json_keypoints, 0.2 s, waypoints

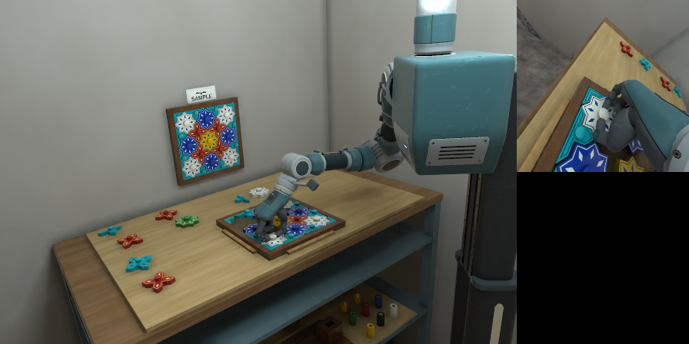R 415 -155 28, 0 3 -100, 79 62 2, 9, tips 17 30 107, 18 64 108, 6 45 63, -10 43 56, -22 42 51. Base. Camera 292 830 580, 14 -93 -33, -99 -12 -8
{"arm": {"points": [414.7, -158.1, 148.4, 403.4, -163.8, 28.2, 426.3, -145.8, 28.8], "thumb": [17.4, 30.1, 106.7], "index": [18.3, 64.0, 108.2], "middle": [6.4, 44.6, 63.1], "ring": [-10.2, 42.7, 55.6], "little": [-21.9, 41.9, 50.8]}, "base": [0.0, 0.0, 0.000]}

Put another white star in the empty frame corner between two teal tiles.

{"arm": {"points": [415.2, -157.9, 156.9, 402.5, -164.6, 36.7, 428.1, -144.5, 37.3], "thumb": [17.4, 27.1, 106.7], "index": [18.2, 65.3, 107.9], "middle": [6.4, 44.6, 63.0], "ring": [-10.4, 43.0, 55.3], "little": [-21.1, 41.0, 51.5]}, "base": [0.1, 0.0, 0.000]}
